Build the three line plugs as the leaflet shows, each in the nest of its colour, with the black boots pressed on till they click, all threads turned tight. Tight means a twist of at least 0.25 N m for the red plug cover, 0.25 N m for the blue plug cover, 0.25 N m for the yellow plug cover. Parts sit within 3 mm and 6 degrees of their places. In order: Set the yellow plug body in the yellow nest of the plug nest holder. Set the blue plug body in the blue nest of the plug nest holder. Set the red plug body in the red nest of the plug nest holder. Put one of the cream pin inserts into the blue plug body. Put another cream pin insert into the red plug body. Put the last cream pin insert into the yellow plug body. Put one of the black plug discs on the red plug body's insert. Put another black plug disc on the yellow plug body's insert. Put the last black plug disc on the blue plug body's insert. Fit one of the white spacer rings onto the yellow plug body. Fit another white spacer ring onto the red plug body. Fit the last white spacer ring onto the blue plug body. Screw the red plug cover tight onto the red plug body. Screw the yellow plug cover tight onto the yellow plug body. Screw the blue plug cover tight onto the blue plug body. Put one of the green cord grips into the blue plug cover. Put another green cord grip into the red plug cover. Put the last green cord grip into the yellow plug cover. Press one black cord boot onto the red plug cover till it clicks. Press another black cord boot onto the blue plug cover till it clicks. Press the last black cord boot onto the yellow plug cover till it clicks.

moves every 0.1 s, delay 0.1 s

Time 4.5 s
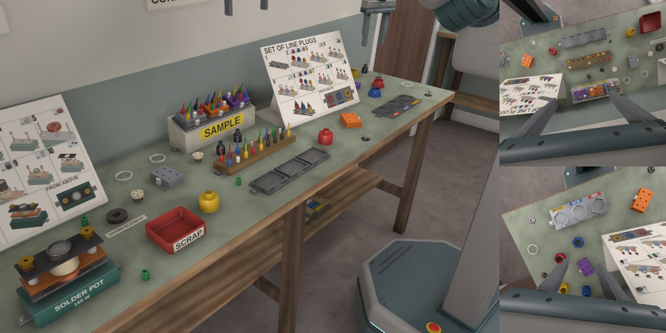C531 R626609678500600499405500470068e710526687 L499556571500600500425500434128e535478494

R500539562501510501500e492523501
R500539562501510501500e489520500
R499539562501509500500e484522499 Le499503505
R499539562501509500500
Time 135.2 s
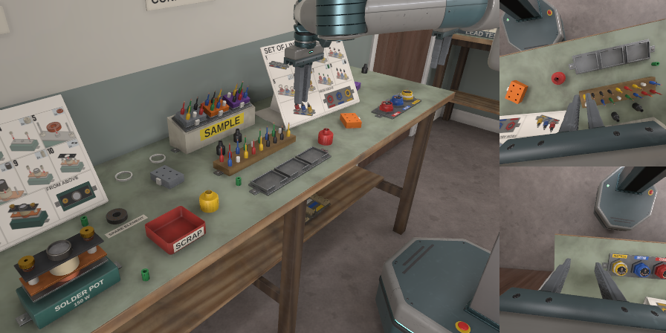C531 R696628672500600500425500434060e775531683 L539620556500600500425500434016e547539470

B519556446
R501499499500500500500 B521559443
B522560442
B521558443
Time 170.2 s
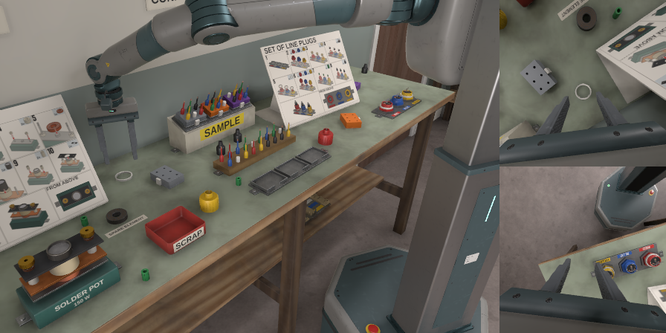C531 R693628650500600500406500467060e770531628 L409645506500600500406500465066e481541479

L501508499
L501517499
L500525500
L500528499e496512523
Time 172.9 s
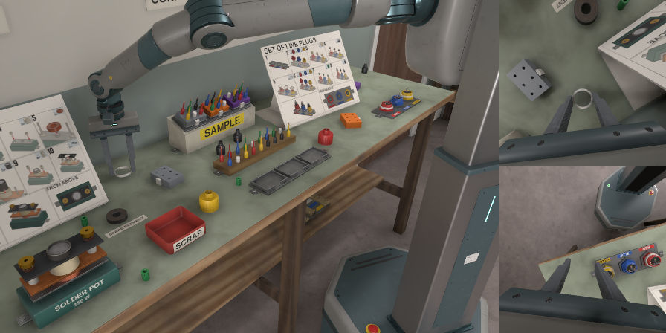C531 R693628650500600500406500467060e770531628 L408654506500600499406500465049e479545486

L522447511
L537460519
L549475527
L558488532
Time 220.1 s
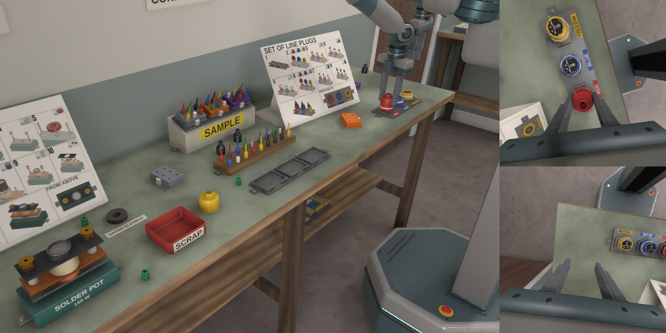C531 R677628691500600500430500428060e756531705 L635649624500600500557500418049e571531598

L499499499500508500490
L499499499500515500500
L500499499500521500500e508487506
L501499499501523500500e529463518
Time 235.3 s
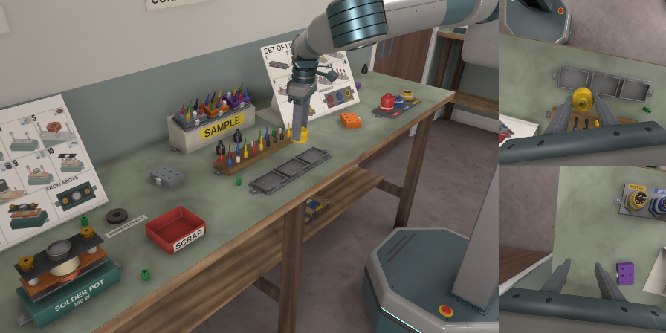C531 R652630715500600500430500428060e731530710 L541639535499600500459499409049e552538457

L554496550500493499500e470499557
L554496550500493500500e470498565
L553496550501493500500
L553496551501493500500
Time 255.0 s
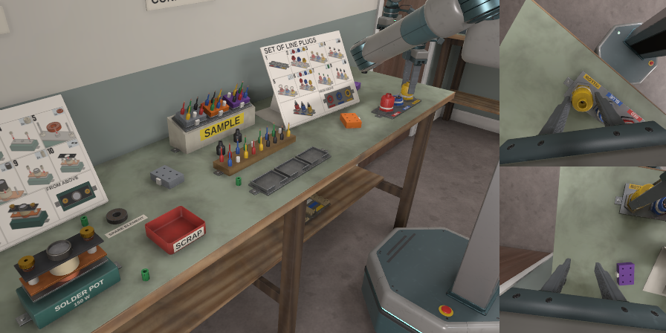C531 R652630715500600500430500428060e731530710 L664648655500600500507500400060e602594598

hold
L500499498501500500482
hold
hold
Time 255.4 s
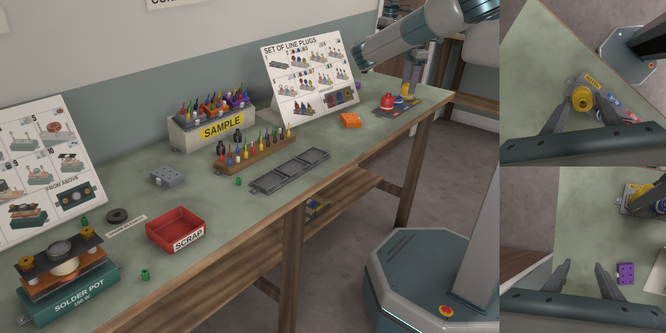C531 R652630715500600500430500428060e731530710 L664648655500600500508500400060e601593598

hold
hold
hold
L500499499500501500500
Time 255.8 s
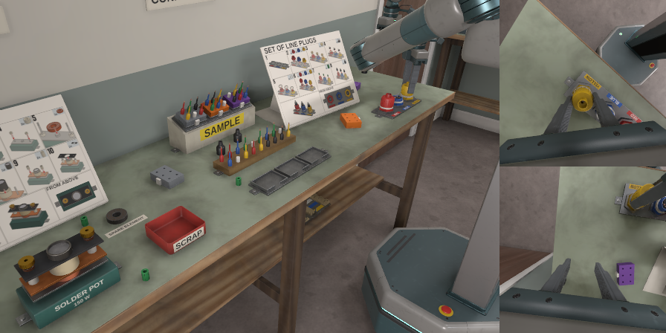C531 R652630715500600500430500428060e731530710 L664648655500600500508500400049e601594598

L500499499500513500500
L500499499500530500500
L500499498500550500504
L500499498499564500500
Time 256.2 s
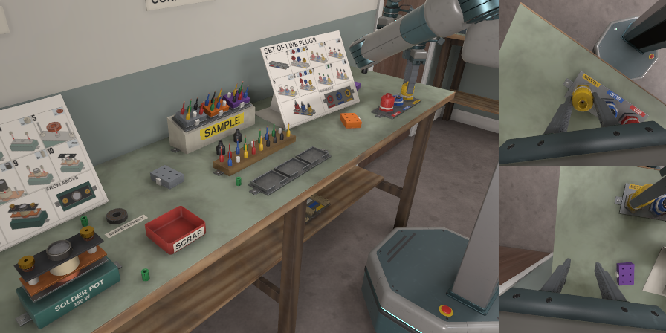C531 R652630715500600500430500428060e731530710 L664648655500600500489500401049e601592599

L500499498499573501500e489470513
L500499498499578501500
L500499498500580500500
L500499498499580500500
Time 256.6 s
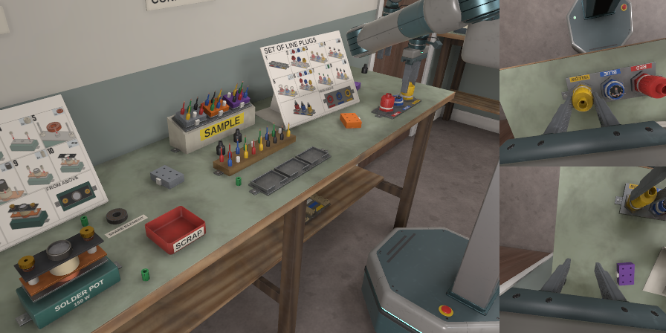C531 R652630715500600500430500428060e731530710 L664648655500600500428500430049e597584602

L500499498499580500500e495471511
L500500498499580501500
L500499498500579501500
L499499498500578501500
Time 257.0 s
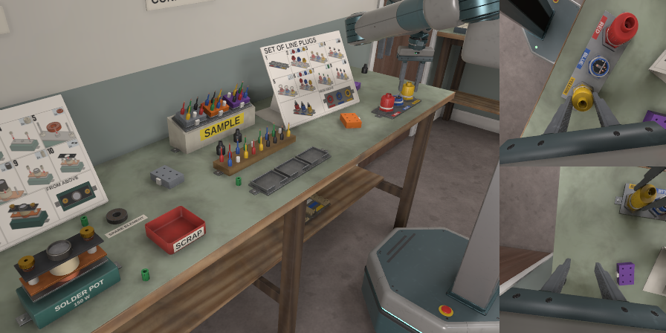C531 R652630715500600500430500428060e731530710 L664648655500600500403500524049e595575605

L499499498500577500500
L499499498499577500500
L499499498499576501500e502479508
L499499498500576501500
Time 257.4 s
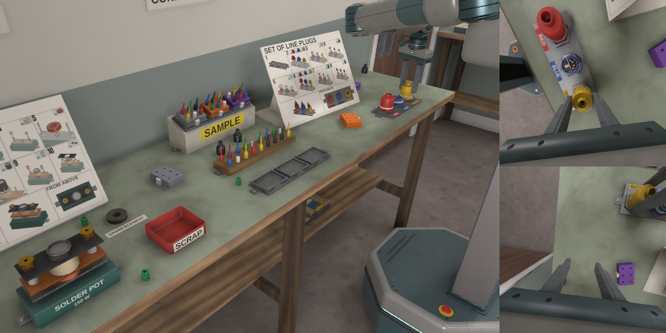C531 R653630715500600500430500428060e731530710 L664648655501600500455500589049e594568607

L499499498500576501500
L498499498500577501500
L498499499500577501500
L498499499500576501500e503483506
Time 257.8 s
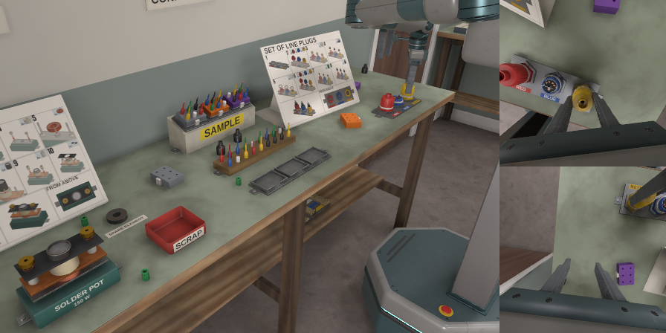C531 R653630715500600500430500428060e731530710 L664648654501600500537500593049e594562609

L499499499500576501500
L499499499500576501500
L499499499500577501500
L499499499500577501500
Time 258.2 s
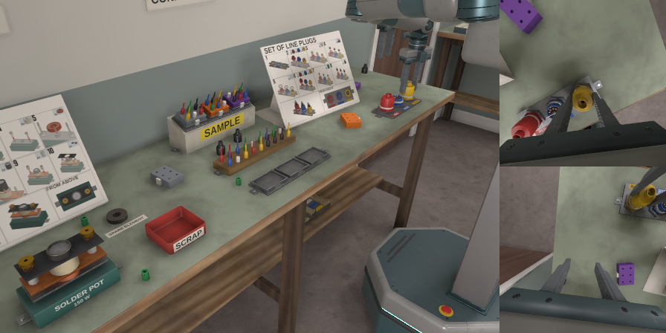C531 R652630715500600500430500428060e731530709 L664648654500600500594500533049e594557611

L499500500500575500500e505487505
L499499500500568500500
L499499500500558500500
L499499499501538500500
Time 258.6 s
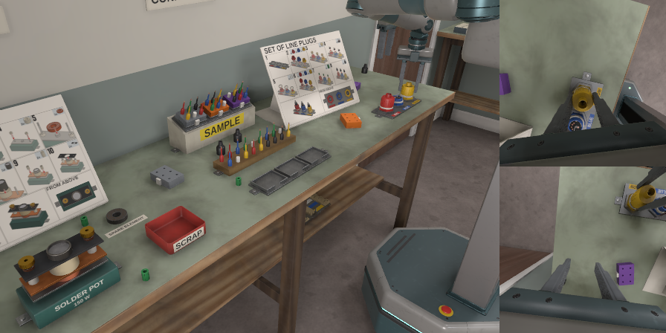C531 R652630715500600500430500428060e731530710 L664648654501600499589499455049e595553612

L500499499501520501511
hold
L500499499
L500499499500501500500
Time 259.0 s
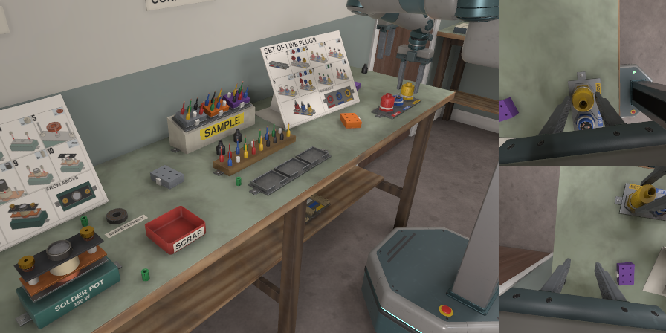C531 R652630715500600500430500428060e731530710 L664648655500600500575500434060e596552613

L500499499500497500500
L500499499500482500500
L500499498500465500500
L500499498500447500500e498517496
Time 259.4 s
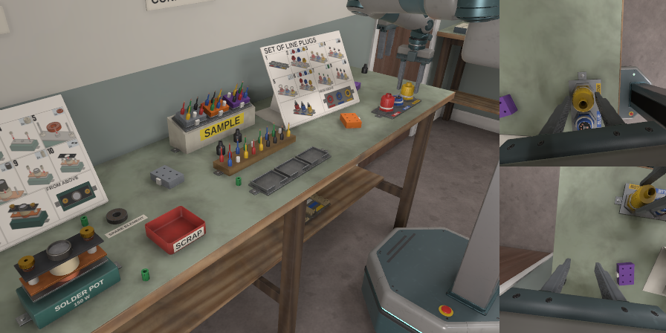C531 R652630715500600500430500428060e731530710 L664648655500600500581500442060e596552613

L500499498501435500500
L500499499501428500500
L500499499501425500500
L500499499500424500500
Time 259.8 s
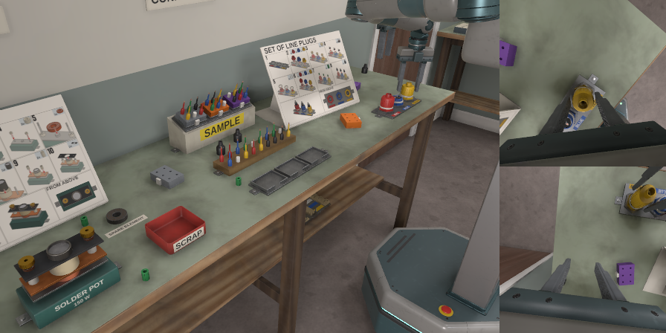C531 R652630715500600500430500428060e731530710 L664648655500600500600500508060e595557611

L500500498500424500500
L500499498500424500500e500515496
L500499498501424500500
L501499499501424500500
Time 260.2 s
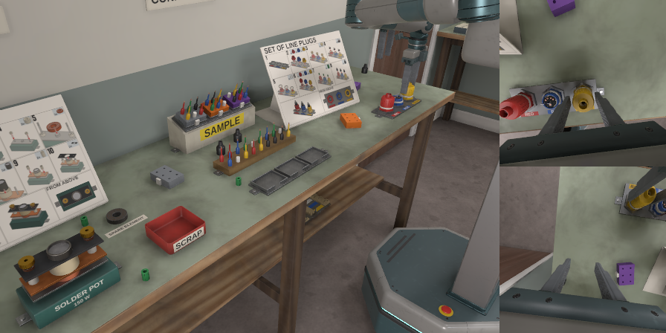C531 R652630715500600500430500428060e731530709 L664648655500600500559500580060e594563609

L500500498500423500500
L500499499500423500500
L500499498500423500500e503519495
L500499499500423501500
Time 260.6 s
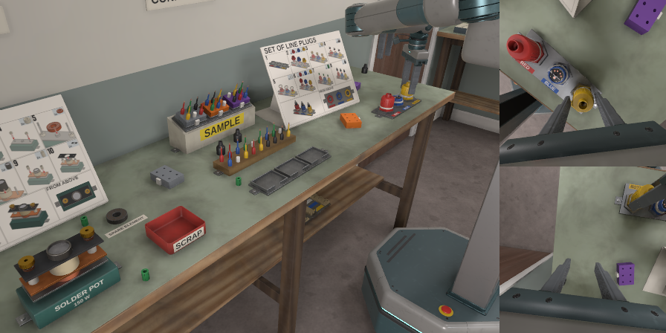C531 R652630715500600500430500428060e731530709 L664648655501600500478500598060e594569607

L500499499500422501500
L500499499500421500500
L500499498501421500500
L500499498501420500500
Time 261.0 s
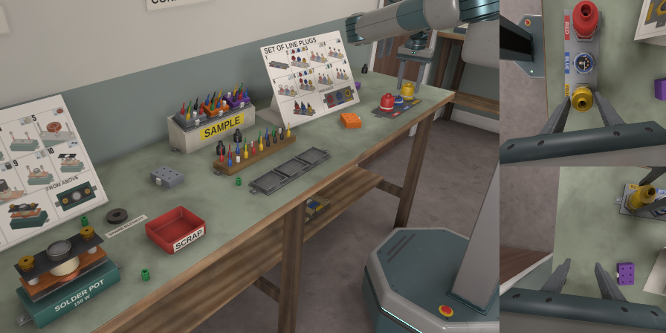C531 R653630715500600500430500428060e731530710 L664648655500600500411500546060e595575605

L500499498501420500500e508525491
L500499499500420500500
L500499499500420500500
L500500498500420500500
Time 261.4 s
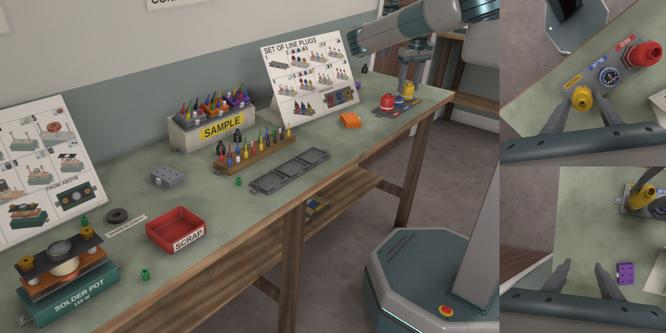C531 R652630715500600500430500428060e731530710 L664648655500600500405500470060e597584602

L500500498500420500500
L500499498500424501500e511518493
L500499498500432501500e504504499
L500499499501449501500
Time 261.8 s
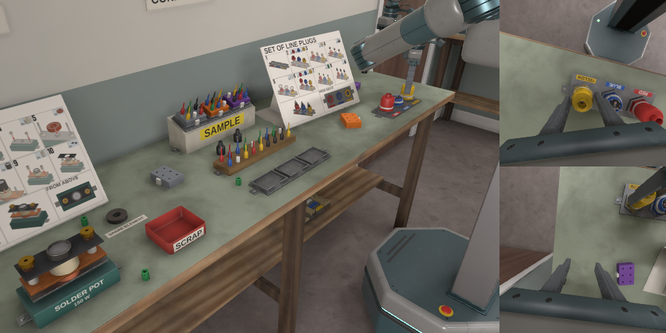C531 R652630715500600500430500428060e731530710 L664648654500600499472500404060e601594598

L500499499501469500500
hold
hold
hold
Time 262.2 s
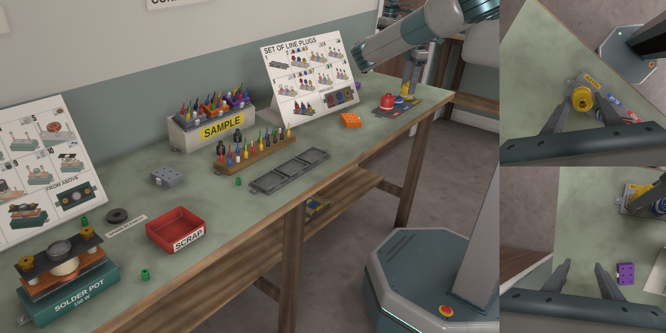C531 R652630715500600500430500428060e731530710 L664648655500600500508500400060e602594598

hold
L500499499500500500482
hold
hold
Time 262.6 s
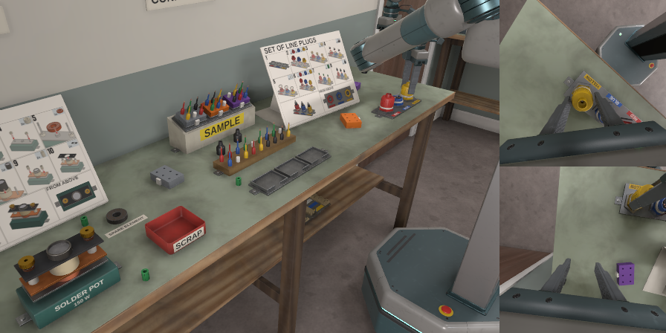C531 R652630715500600500430500428060e731530710 L664648655500600500509500400049e602594598

hold
L500499498500503500500
L500499498500516500500e496491505
L500499498500532500504
L500499498500550500500
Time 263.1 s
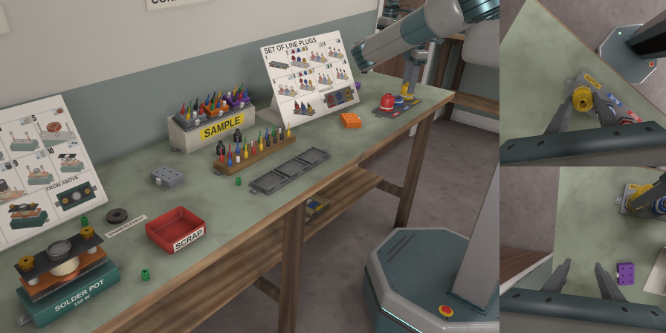C531 R652630715500600500430500428060e731530710 L664648655500600500507500400049e601593598

L500499498500563500500
L500500498499571500500e490471512
L500500498499574500500
L500500498499576500500
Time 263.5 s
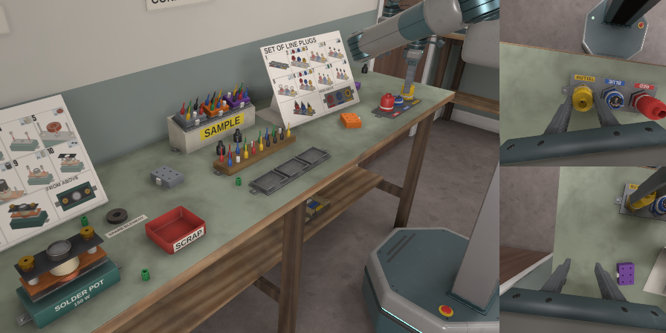C531 R652630715500600500430500428060e731530710 L664648655500600501444501417049e598586601

L500499498500576500500
L500499498500576500500
L500500498500576501500e497473511
L500500498499576501500
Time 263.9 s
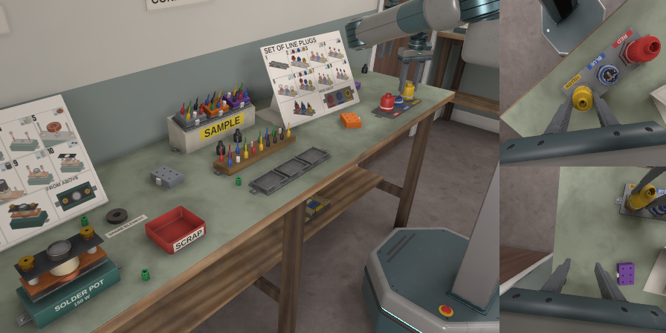C531 R653630715500600500430500428060e731530710 L664648655501600501401501486049e595578604

L499500498499576501500
L499500498499576501500
L499499498500576501500
L499499498500576501500
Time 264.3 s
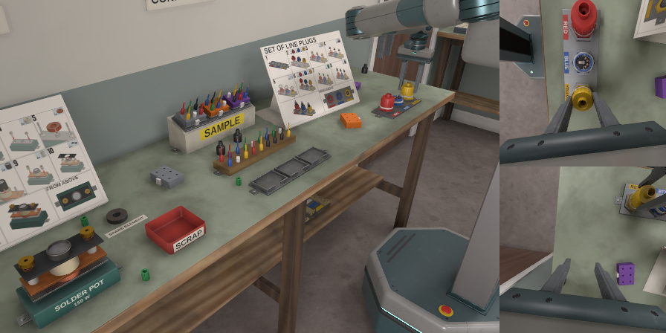C531 R653630715500600500430500428060e731530710 L664648655500600500424500566049e594570607

L499500498500576501500
L498500498499576501500e502480507
L498500498500576501500
L498500499500576501500
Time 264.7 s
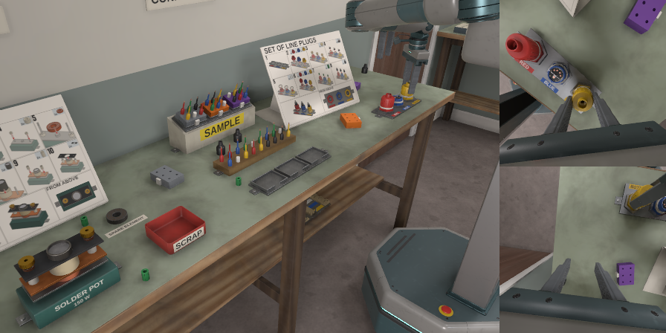C531 R653630715500600500430500428060e731530710 L664648655501600500499500600049e594564609

L498500499500576501500
L499500499500576501500
L499500499500575501500
L499500499500568501500e504487505
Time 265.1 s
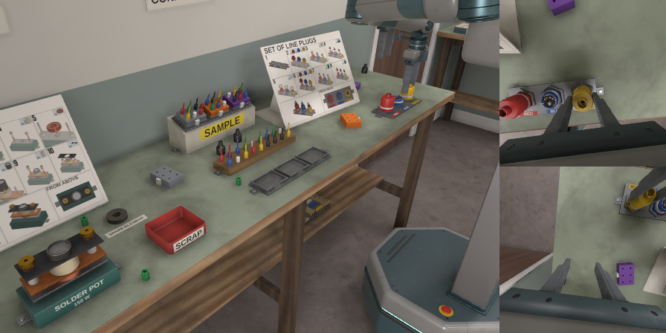C531 R653630715500600500430500428060e731530709 L664648654501600500575500567049e594559610

L499500500500558501500
L499499500500539501500
L499499500500521501511
hold
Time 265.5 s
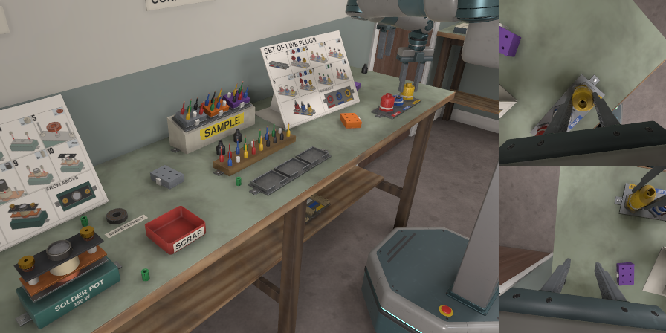C531 R652630715500600500430500428060e731531709 L664649654500600500599500510049e595555612

hold
hold
L501499498501497500500
L501499498501484500500
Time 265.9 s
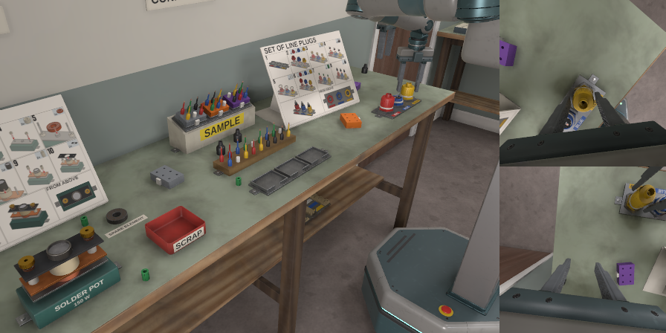C531 R652630715500600500430500428060e731530710 L664649655500600500600500498060e595555612

L500499498501468500500
L500499499500449500500
L500499499500437499500e499511497
L500499499500436500500
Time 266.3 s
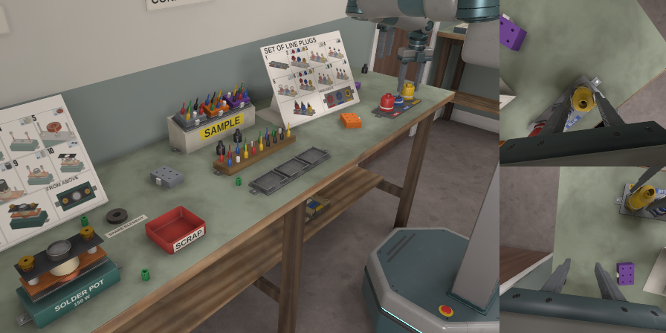C531 R652630715500600500430500428060e731530709 L664649655500600500596500527060e595556611

L500499498500443500500
L500499498500461500500
hold
hold
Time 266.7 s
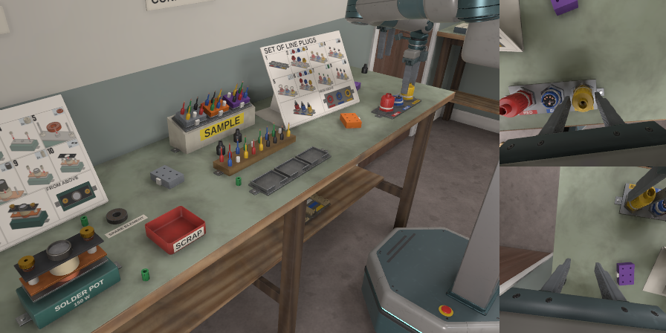C531 R652630715500600500430500428060e731530710 L664649655500600500561500579060e594559610

L500499499
hold
hold
L500499499501500500482
hold
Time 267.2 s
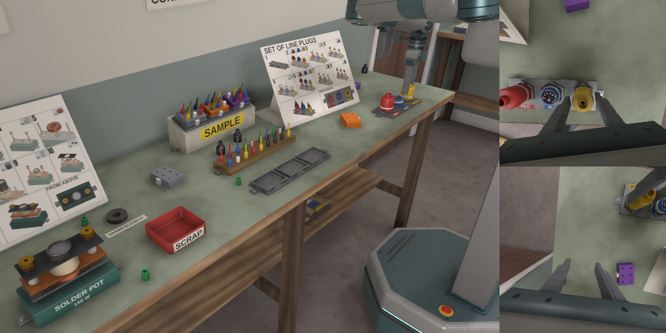C531 R652630715500600500430500428060e731530710 L664648655500600500555500583060e594560610

L500499498
hold
hold
hold
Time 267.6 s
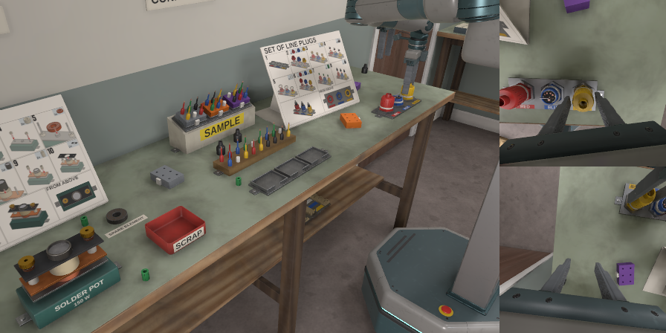C531 R652630715500600500430500428060e731530710 L664648655500600500555500583059e594560610

hold
L500499499500500500500
L500499499500503500500
L500500499500508500500
L500500499500519500500
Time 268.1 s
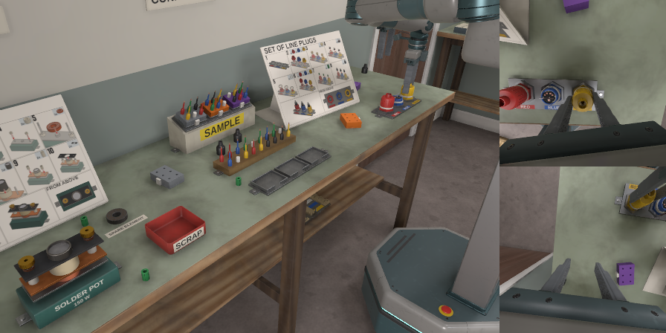C531 R652630715500600500430500428060e731530710 L664648655500600500557500582049e594560610

L500500499500531500500
L500500499500539500500
L500500499500539500500
L500500499500536500500
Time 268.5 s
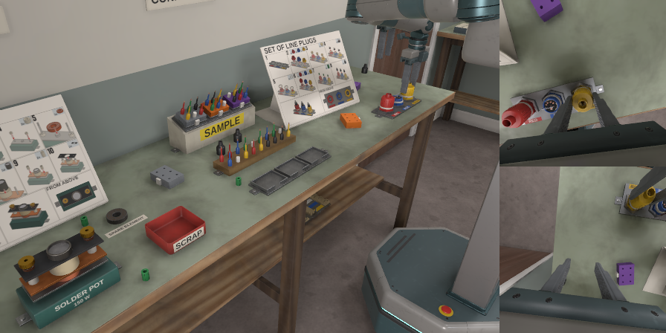C531 R652630715500600500430500428060e731530710 L664648655500600500580500559049e595559611

L499500498500531500500e502492503
L499500498500526500500
L499500498500523500500
L500500498500518500500
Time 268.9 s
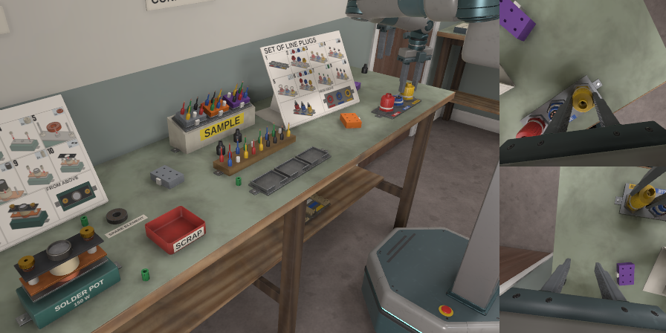C531 R653630715500600500430500428060e731530710 L664649655500600500594500534049e595556611

hold
hold
hold
L499499498500502500504
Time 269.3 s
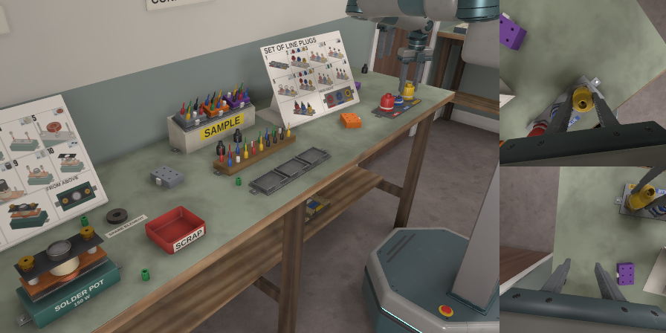C531 R652630715500600500430500428060e731530710 L664649655500600500598500520049e595555612

hold
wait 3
R494500499500501500508 L499499498500502501513
R487502500500502500500
R473505502500504500500 L500493499
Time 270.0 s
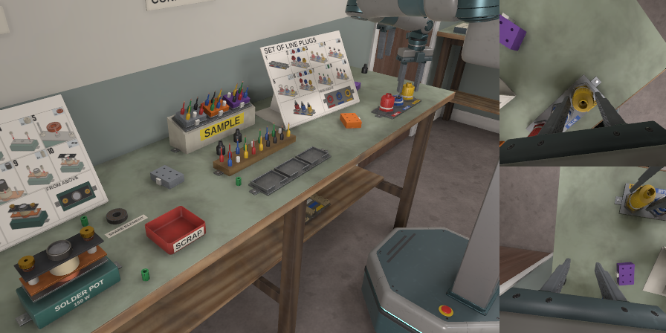C531 R653630715500600500430500428061e731530710 L664649655500600500598500519061e595555611

R461508504500507500500 L501485499
R448511506500509500500 L501473499
R440512507501511500500 L499464497500498499500
R435513507501512500500e432514492 L492465490500490499500
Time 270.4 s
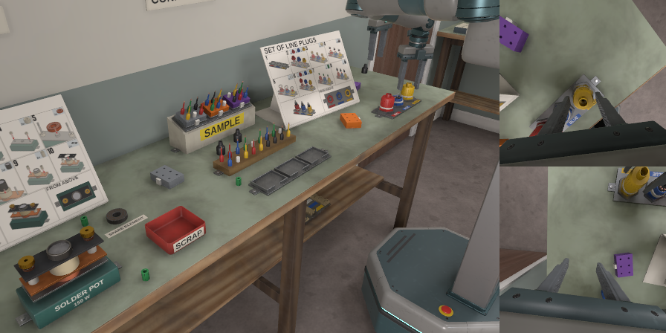C531 R644632717500600499427500432068e719533710 L664646655499600500598501518062e595553612

R433514507501512501500e430515488 L483472480500479500500
R433514507501512501500e429518483 L471482466500465500500
R433514507501512501500e430524479 L462489455500453500500
R437512506501511501500e433526476 L455493448500446500500
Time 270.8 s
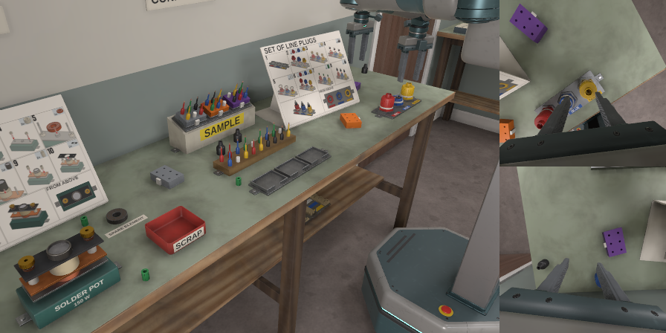C531 R620638720501600499417500444068e697537706 L659636650500600500593500537062e587548609

R444512505501510501500e438526474 L453497444500442500500
R457508504501508501500 L452496444500441500500
R470506503501506501500 L452497443499440500500
L452497443499440500500
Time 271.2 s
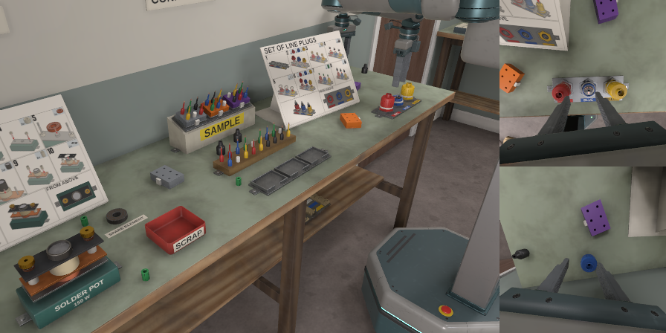C531 R601642722501600499411500453068e678544699 L644634633500600501554499584062e570548596

R493501500 L452497443499440500500
R498499500 L452497443499440500500
L452497443499440500500
L452497444499439500500
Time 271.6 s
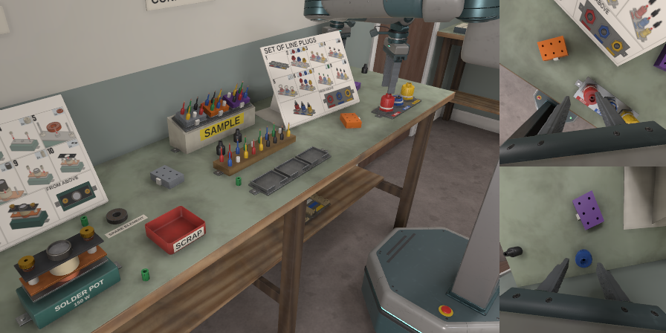C531 R597643723500600500410500456068e674546697 L628633615500600501490499600062e554551578

L451496444499439500500
L451496444500440500500e468503416
L452497443499440501500
L452497443499440501500
